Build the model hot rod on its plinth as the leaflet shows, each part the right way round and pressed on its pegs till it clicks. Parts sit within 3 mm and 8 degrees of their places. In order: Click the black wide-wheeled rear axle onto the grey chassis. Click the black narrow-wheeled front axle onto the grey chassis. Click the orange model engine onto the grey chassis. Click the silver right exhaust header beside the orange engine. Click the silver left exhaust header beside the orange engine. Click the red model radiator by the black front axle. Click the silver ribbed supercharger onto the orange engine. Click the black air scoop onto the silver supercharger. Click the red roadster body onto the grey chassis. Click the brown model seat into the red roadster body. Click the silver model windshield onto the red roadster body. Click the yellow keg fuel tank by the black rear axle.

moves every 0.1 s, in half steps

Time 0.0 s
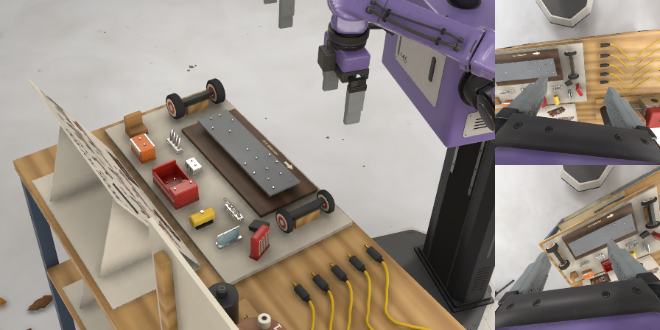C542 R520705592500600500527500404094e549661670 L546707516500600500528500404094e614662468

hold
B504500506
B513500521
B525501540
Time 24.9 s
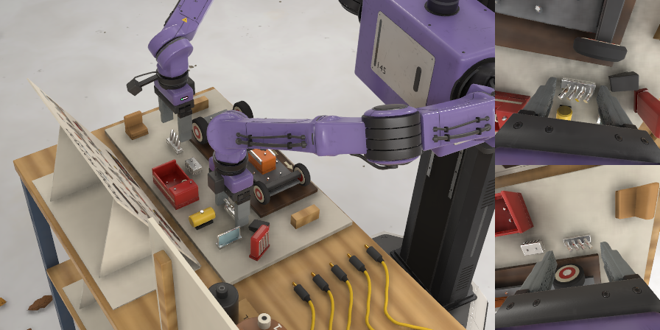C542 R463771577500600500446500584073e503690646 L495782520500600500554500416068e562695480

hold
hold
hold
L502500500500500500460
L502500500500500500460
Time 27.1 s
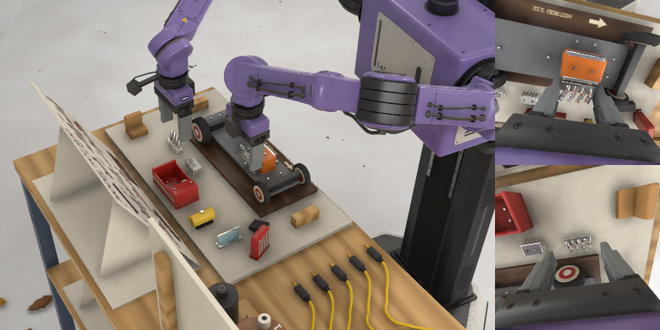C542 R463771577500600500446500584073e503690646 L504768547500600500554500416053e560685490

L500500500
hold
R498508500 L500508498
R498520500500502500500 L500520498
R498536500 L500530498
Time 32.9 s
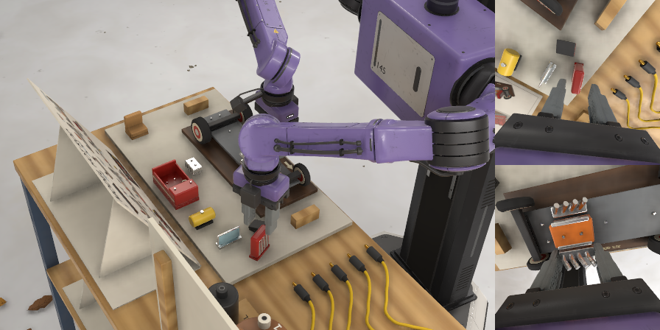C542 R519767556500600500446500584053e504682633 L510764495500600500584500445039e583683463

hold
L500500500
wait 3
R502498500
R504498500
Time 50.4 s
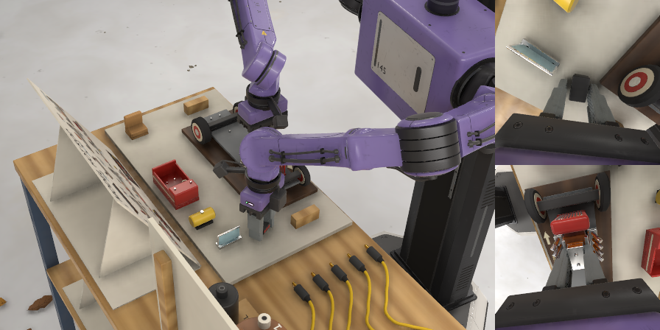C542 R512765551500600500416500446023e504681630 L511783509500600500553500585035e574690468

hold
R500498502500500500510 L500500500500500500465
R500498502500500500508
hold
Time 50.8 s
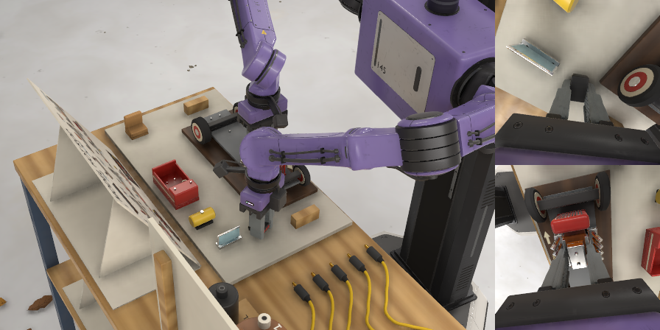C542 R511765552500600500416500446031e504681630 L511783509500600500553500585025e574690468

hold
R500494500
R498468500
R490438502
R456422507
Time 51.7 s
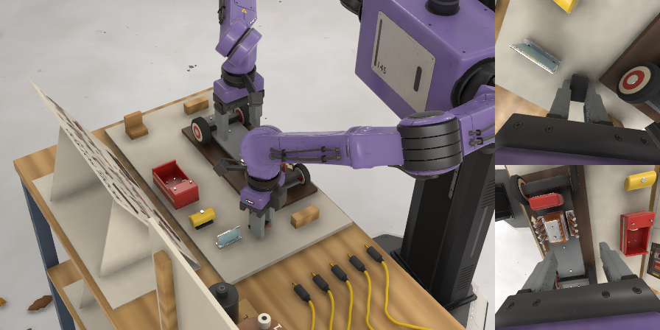C542 R496753554500600499416500446078e506678635 L511781509500600500553500585025e574689468

R325522532 L502396516500502500500
R325526532 L503388540500510500500
R329526530 L504396570500520498500
R353524526 L506416598500534498500
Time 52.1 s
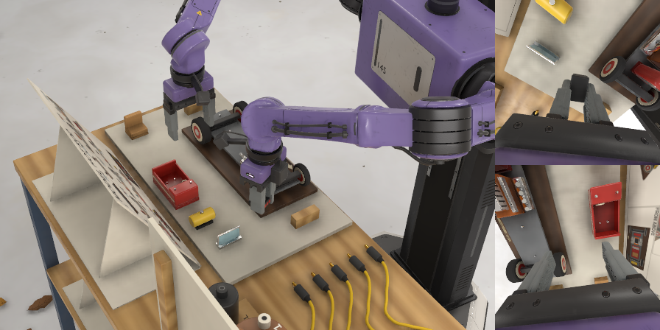C542 R470756558501600499416500445078e503683633 L511765513499600500556500583025e577681469

R383520523 L505434618500542498500
R426512514 L507446628500548498500
L507454632500548500500
L509462630500544500500
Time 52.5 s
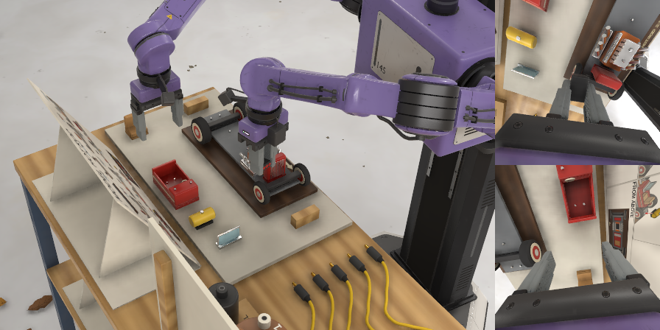C542 R456758561500600500416500446078e502687629 L511756531500600500573500568025e572677478

L509476622502538500500
L508498596502528500500
L504516564502518500500
L501520534
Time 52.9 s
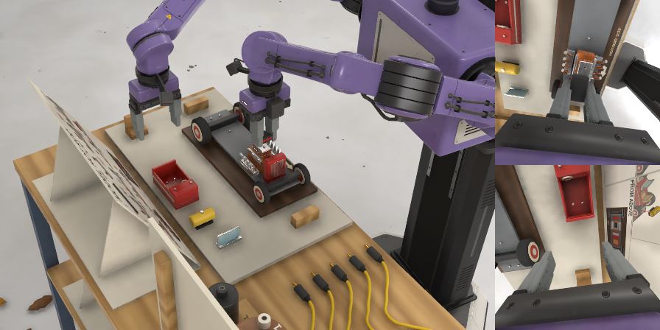C542 R455758561500600500416500445078e502687629 L513754547500600500583500555025e566676487

hold
hold
hold
hold
hold
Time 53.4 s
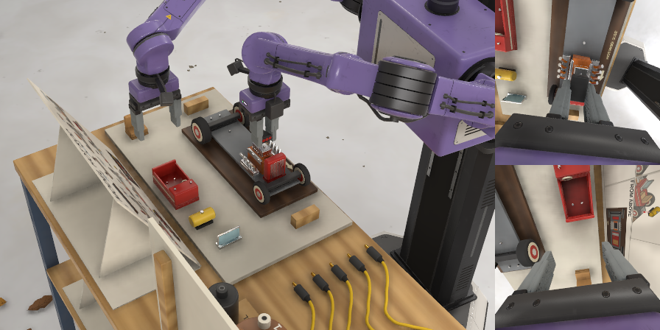C542 R455758561500600500416499445078e502687629 L512756549500600500584500554025e565677488

hold
L502500500
L504500502
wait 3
R511512476 L500508500
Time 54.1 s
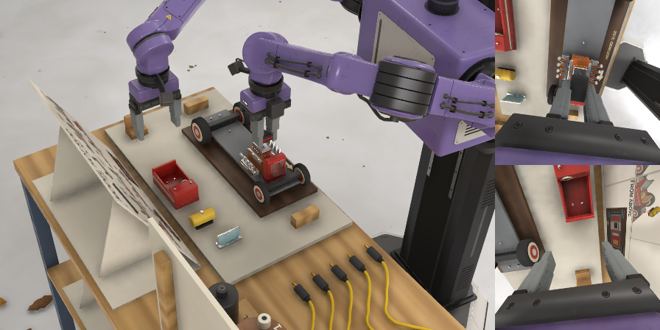C542 R455758561500600500416499445078e502687629 L513756549500600500584500554025e565677488

R523524449 L500516500
R540542413 L500524500
R549552389 L500526500
R549550393 L500526500
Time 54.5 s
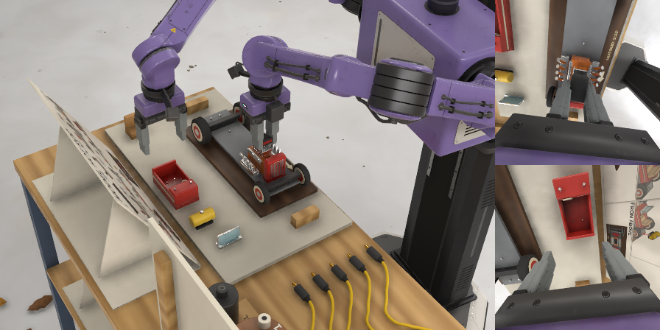C542 R459763551500600500416500445078e501689622 L513759549500600500584500554025e564678488

R540542411500500500500 L500526500
R527526443 L500524500
L500524502
hold
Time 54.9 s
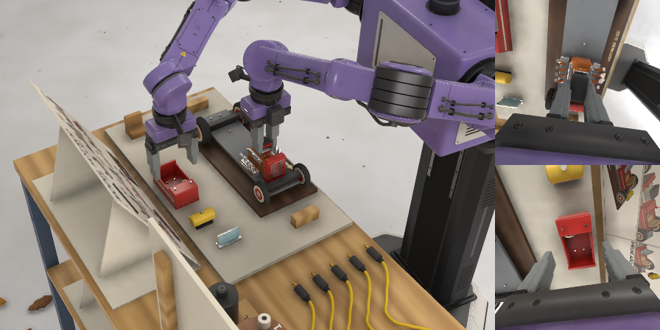C542 R465768540500600500416500445078e502693612 L513760549499600500584500554025e564679488

hold
hold
hold
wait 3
R492504502
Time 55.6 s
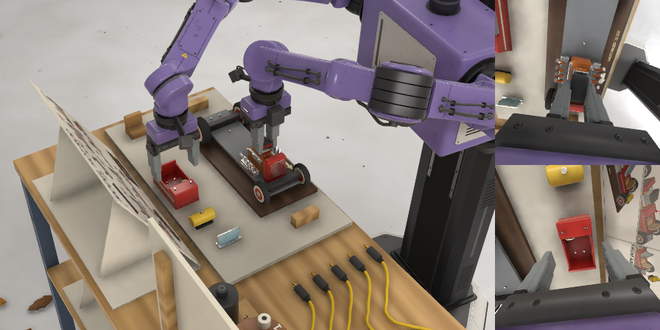C542 R465768540500600500416499445078e502693612 L513760549499600500584500554025e564679488

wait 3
R496502500
hold
hold
L500510502
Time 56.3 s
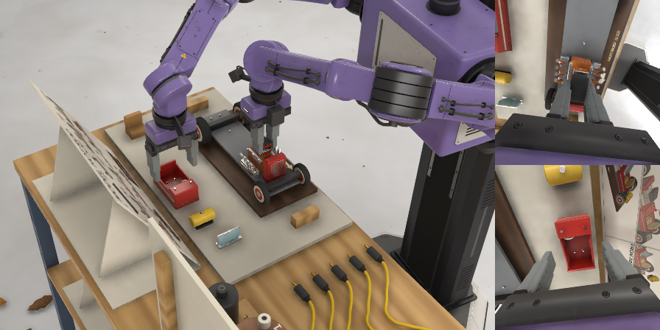C542 R465768540500600500416500445078e502693612 L513760549499600500584500554025e564679488

L500498502
L500496502
hold
hold
hold
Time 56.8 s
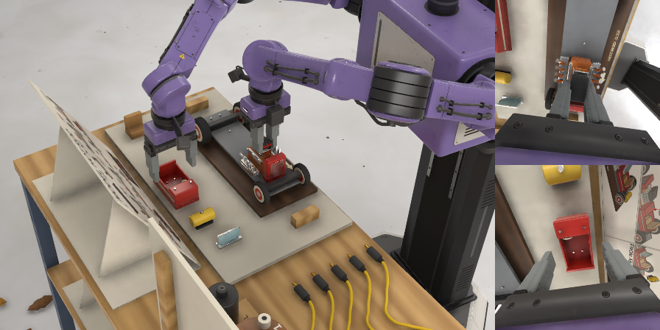C542 R464769540500600500416500445078e502693612 L513760549500600500584500554025e564679488

hold
R500514502
R500530502500502500500
R500546502
R500554502
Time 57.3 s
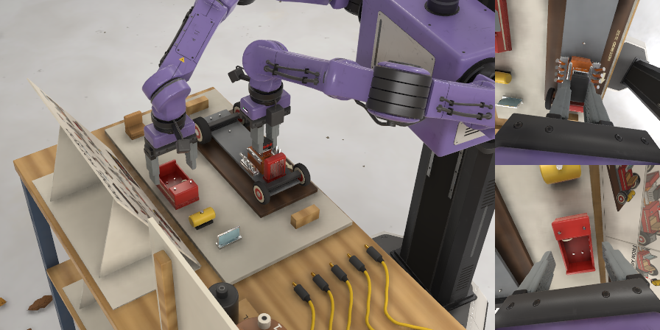C542 R464772540500600500416500446078e502695612 L513760549500600500584500554025e564679488

R500554500
R502548500
R502534500
R502518502500500500460 L500496502500500500510
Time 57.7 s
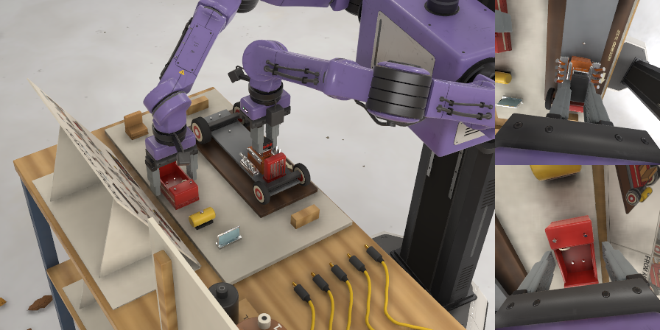C542 R464779540500600500416500446078e501699611 L513760549500600500584500554025e564679488

R500508502500500500460 L500496502500500500509e502494504
R500502500500500500460 Le502494504
R500500500500500500490
R500498500500500500490
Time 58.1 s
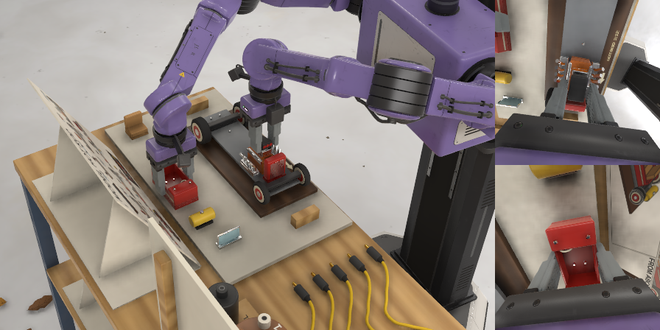C542 R464780540500600500416500446057e501699611 L513760550500600500584500554034e564678489

R500488500500500500490
R500474500 L500496498
R500448500 L500470498
R502426500 L500442490500504500500
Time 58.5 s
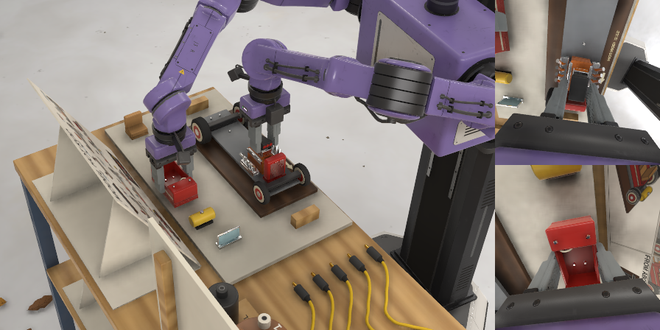C542 R464777540500600500416500446057e501698611 L513759549500600500584500554034e564678488

R506408504 L499428458500524500500
R512402510 L498432422500548500496
R527412523 L499462394500578500500
R543426537 L497492382500598500496
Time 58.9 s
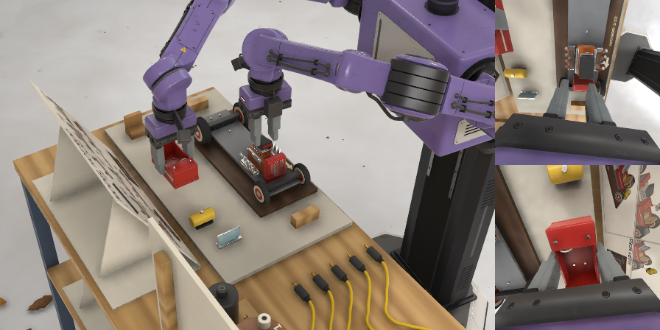C542 R465764541500600500416500446057e502691614 L512749541500600500593500537030e570674483

R559448551 L497514384500612500500
R568466564 L497524388500618500500
R576480570e510462586 L499526392500620500500
R578486572 L497528390498620500500
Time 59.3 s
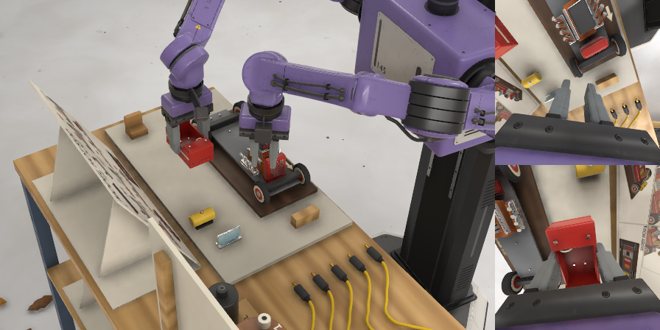C542 R474757549500600500416499446057e503684626 L512752524500600501598500480026e576676473

R580488570 L497530384498620500500
R578490570 L497530382498616500497
R578490572 L497528392500598500497
R578494572 L498524408500574500500
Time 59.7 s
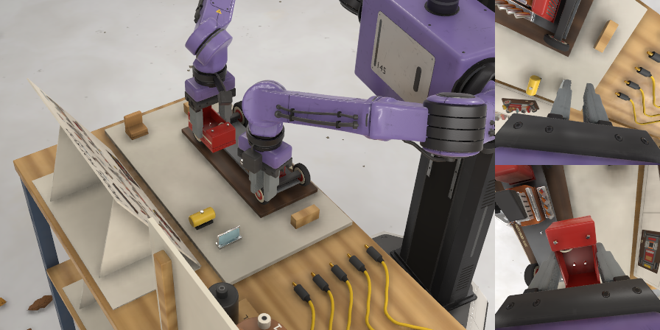C542 R486756560500600500416499446057e505680639 L511756507500600500570500428023e582680466

R576510568 L499516438500546500500
R569528562 L501510466498524500500
R553548547 L500504486
R533558531
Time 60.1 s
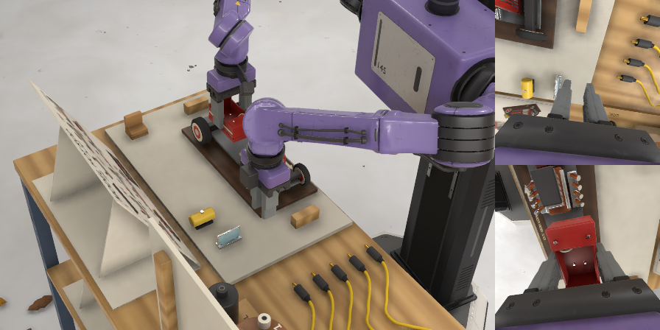C542 R496758569500600500416500446057e508680649 L511758499500600500554500416023e584681463

R518556516
R508544506
R504528502
hold
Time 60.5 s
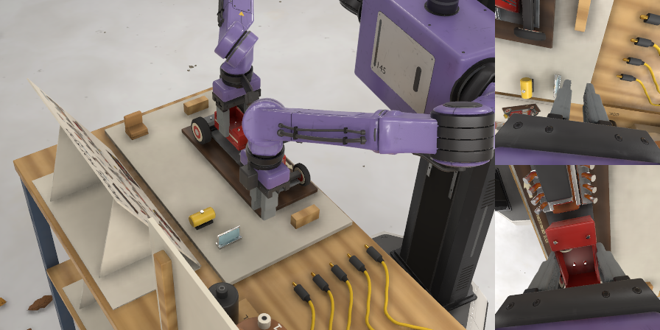C542 R498766571500600500416500446057e507683650 L511758499500600500554500416023e584681463

hold
hold
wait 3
R502498500
R504496498
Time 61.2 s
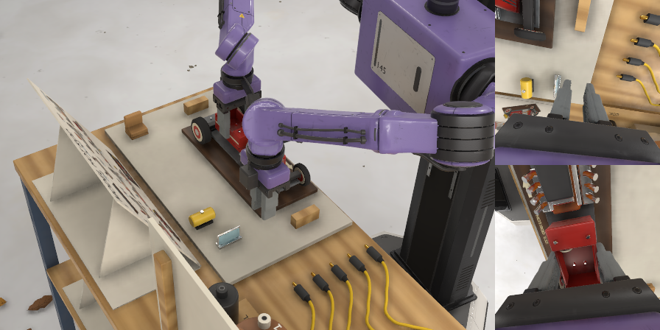C542 R498767571500600500416500446057e506683650 L511758499500600500554500416023e584681463

hold
hold
R502498500
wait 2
R502506502
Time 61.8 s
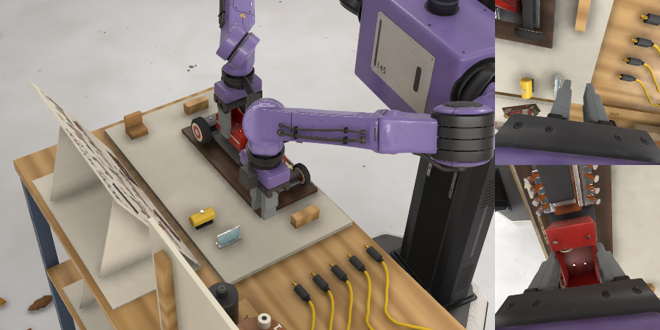C542 R499766571500600500416500446057e506683650 L511758499500600500554500416023e584681463

R502514502
R502522502
R500524500
R500526500
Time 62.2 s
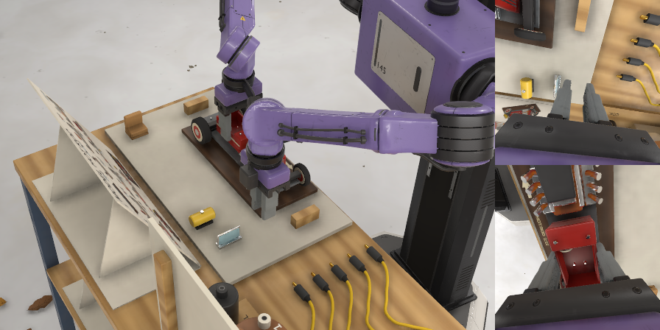C542 R499769571500600500416500446057e506684650 L511758499500600500554500416023e584681463

R500524500
R500522500
R502524500
R502522498
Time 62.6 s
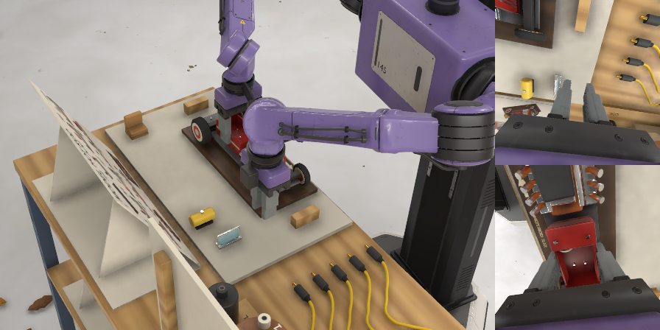C542 R499771571500600500416500446057e505685649 L512758499500600500554500416023e584681463

hold
hold
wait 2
R502508500
R502498500
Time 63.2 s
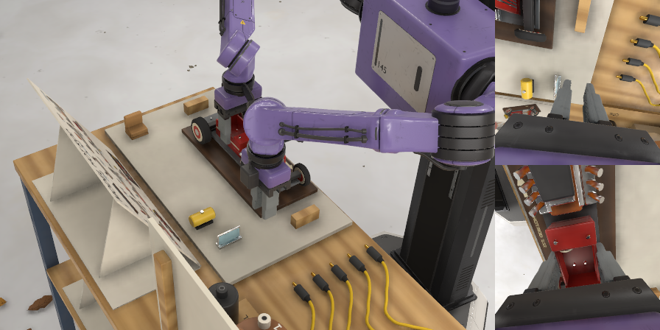C542 R499771571500600500416500447057e505685649 L512758499500600500554500416023e584681463

R502496500
hold
hold
hold
hold
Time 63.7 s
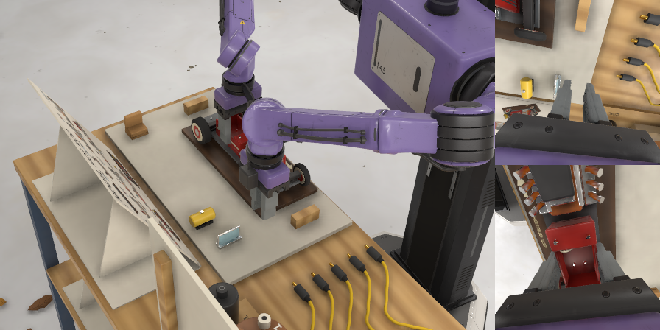C542 R499771571500600500416500447057e506685649 L511758499500600500554500416023e584681463

R502496498500500500510
R502496498500500500508
hold
hold
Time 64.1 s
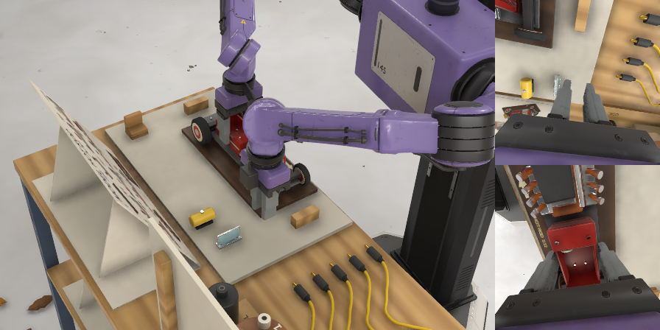C542 R499770571500600500415500447065e506685649 L511758499500600500554500416023e584681463

R500486500 L494504502
R500458500 L484512504
R490424504500504500500 L466526505
R472396511500510500500 L444544509
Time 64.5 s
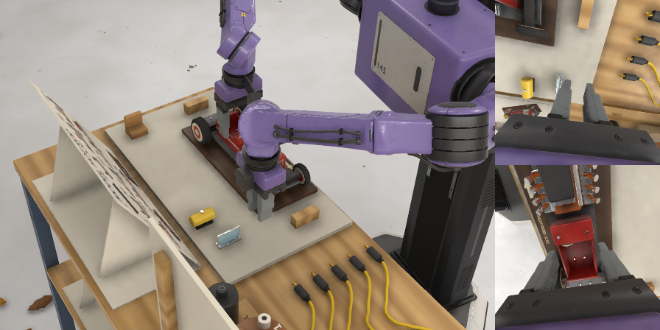C542 R499764571499600500415499447065e507683650 L509760499500600500554500416023e582682464

R437404523500528500500 L430556512
R401440534500554498500 L424560514
R375480543500580498483 L432554514
R363510547500600498500 L446542513
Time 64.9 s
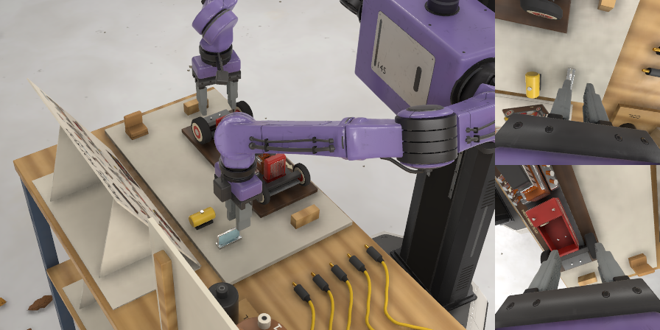C542 R485755576500600500404500472048e509680654 L498769501501600500554500416023e573688470

R365522547500610500476 L464530509
R369526547502614502500 L480516506
R371528547502616502500
R371528547502616502500
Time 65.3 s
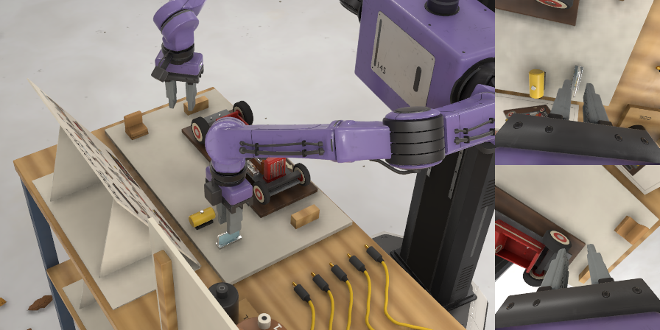C542 R465758583501600500404501529033e507684653 L495771502500600500554500416023e569691472

R367530547500614502500
R361532549500610502500
R369530545500596502500
R387526539500574502500
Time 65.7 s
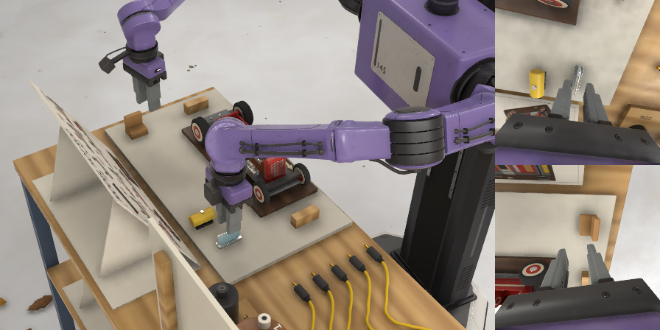C542 R445763590501600500434501575033e504689648 L494771502500600500554500416023e569691472

R419518528500548502500
hold
R478504507
hold
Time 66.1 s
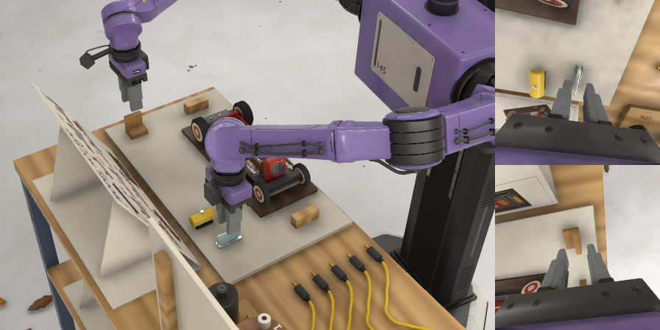C542 R437764592501600500446501584033e502692643 L494771502500600500554500416023e569691472

hold
hold
hold
R500518498
R498536498
